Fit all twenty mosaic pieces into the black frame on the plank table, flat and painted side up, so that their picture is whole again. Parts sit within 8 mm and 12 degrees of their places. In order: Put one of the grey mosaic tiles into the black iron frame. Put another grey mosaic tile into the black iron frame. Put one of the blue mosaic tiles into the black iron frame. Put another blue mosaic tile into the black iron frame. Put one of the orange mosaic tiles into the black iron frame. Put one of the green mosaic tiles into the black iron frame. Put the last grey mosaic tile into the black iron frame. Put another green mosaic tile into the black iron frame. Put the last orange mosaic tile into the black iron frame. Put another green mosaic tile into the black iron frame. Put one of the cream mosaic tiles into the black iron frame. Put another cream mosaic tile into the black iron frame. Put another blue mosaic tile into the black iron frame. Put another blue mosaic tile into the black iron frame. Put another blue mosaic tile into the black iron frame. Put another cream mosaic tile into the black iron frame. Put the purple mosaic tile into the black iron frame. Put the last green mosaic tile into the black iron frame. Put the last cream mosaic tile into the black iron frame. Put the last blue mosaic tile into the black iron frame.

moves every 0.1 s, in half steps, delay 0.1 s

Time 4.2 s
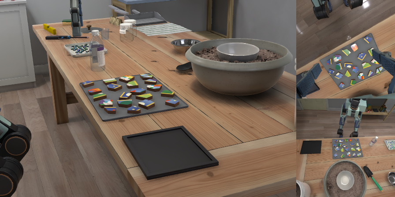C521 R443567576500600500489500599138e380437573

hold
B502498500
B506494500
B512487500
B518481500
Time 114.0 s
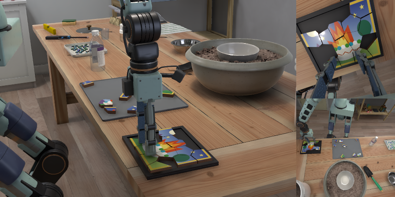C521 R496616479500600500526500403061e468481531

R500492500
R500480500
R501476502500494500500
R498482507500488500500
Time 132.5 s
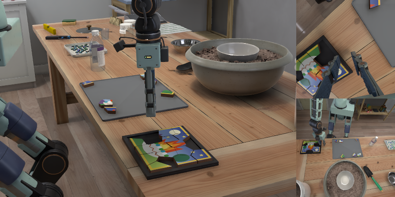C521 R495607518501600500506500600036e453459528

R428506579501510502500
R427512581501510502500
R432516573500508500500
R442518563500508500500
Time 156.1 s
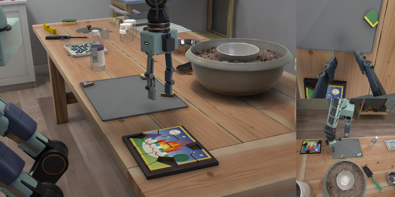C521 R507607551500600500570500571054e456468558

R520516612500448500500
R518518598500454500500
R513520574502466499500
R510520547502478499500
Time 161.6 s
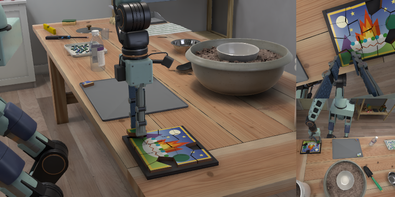C521 R490613497500600500532500405035e463473541

R500508500
R500508500
R500508500
R500508500
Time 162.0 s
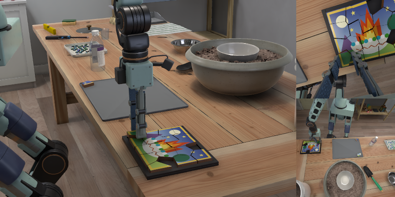C521 R490615497500600500532500405035e464474541

hold
R500502500
hold
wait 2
R500500500500502500517
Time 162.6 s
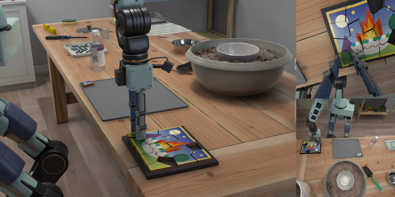C521 R490616497500600500532500405035e464475541

hold
R500500500500500500500
hold
hold
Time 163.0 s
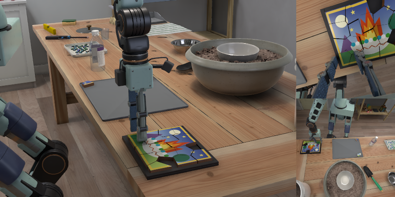C521 R490616497500600500531500405052e464475541

hold
R500492500
R500480500
R501476508500498500500
R500480519500492500500
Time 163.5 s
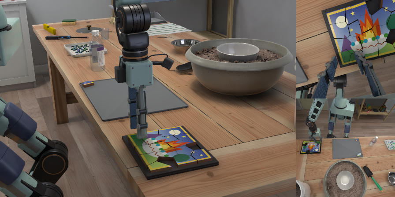C521 R490613498500600500532500405052e463472542

R501484540500484500509
R504484566500478500500
R504486590500470500500
R506488606500462500500
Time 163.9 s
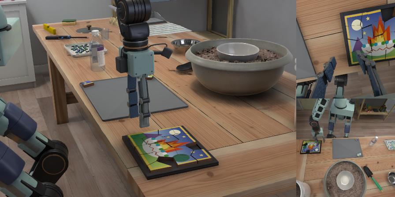C521 R491609511500600500547500412061e458467550

R506492612500460500500
R506492619500460500500
R505494617500460500500e467496569
R506496619500458500500e468500566
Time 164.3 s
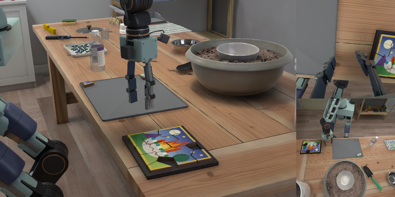C521 R492607537501600500571500430061e451465564

R507498614501460502500
R508500618501460502500
R505502617500460500500
R505502617502458499500
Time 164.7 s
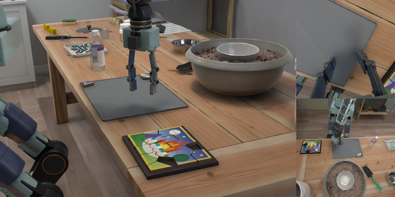C521 R493607562500600499589500455061e445466577

R505502615502460499500
R506504619500460500500
R505506617500460500500
R505508615502460499500
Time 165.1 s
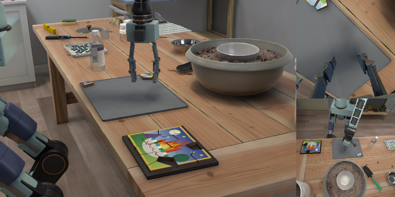C521 R494608587500600499599500484061e439470587

R505510617502458499500
R506512619502458499500
R505514611502462499500
R504514594502468499500
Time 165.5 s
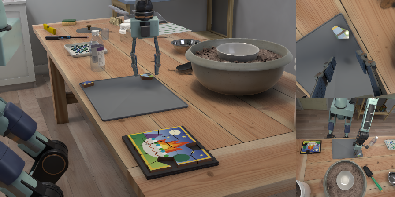C521 R495611612500600500599500515061e436478596

R503514569500476500500
R502516546500484500500
R501514527502490499500
hold
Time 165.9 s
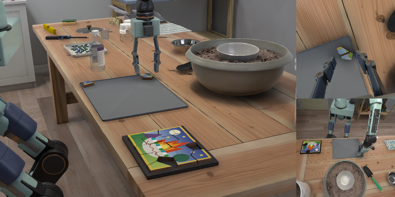C521 R496614623500600499596500528061e436484600

hold
hold
hold
R500508500
R500516500
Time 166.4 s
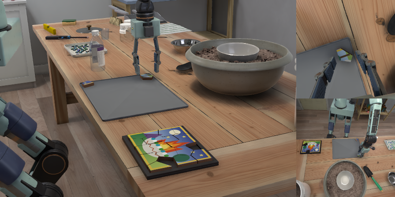C521 R496614623500600500596500528061e437484600

R500518500
R500512500500500500474
hold
R500502500
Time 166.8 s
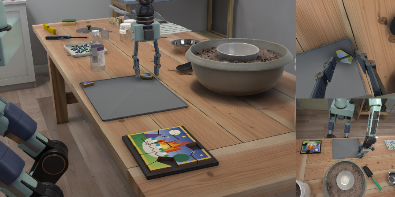C521 R496617623500600500596500528054e437486600

hold
hold
hold
R500498500500500500492
R500486500
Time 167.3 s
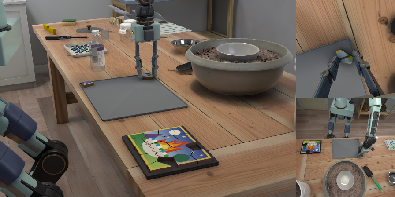C521 R496617623500600500596500528041e437486600

R501472497
R502472487500494500500
R502478470500484500500
R503482442500468500500
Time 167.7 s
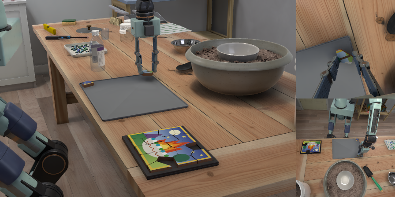C521 R496612620500600500594499534041e437481598

R505482418501454502500
R506484396499444503500
R509486382498436501500
R509488376498432501500
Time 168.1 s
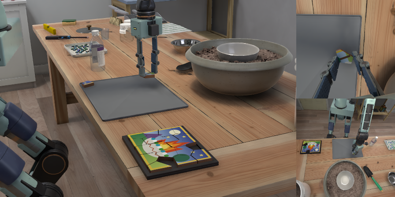C521 R498609599501600500573499568041e443471584

R508490378499432503500
R507492377499432503500
R507494377500432500500
R507494377500432500500
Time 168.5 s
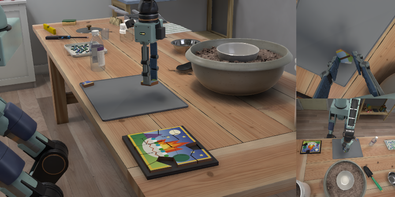C521 R499607572500600500530500595041e451464564

R507496377499432503500
R507498377498432501500
R507498377500430500500
R508498378500432500500
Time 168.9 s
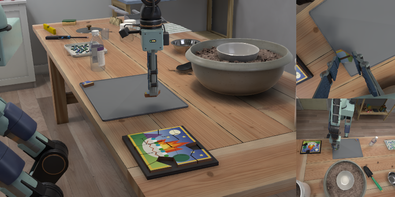C521 R501606545500600500479500598041e455462541

R510500378498432501500
R508502378498432501500
R507502377500432500500
R508504378500432500500e491514403
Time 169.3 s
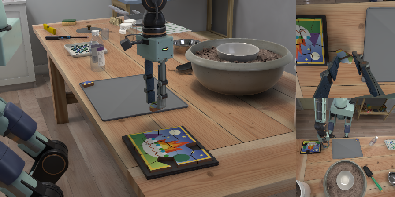C521 R503606518500600500434500575041e455463519

R508504380500432500500e486518407
R508506378499432498500e484524406
R507508377499432498500e479530406
R508510378499432498500e478536408
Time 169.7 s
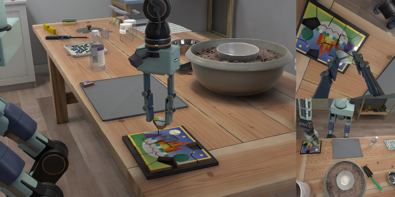C521 R505608492500600500406500533041e452468498

R508512380500432500500e476542413
R507514394500440500500
R506516409497450499500
R505516437497464499500
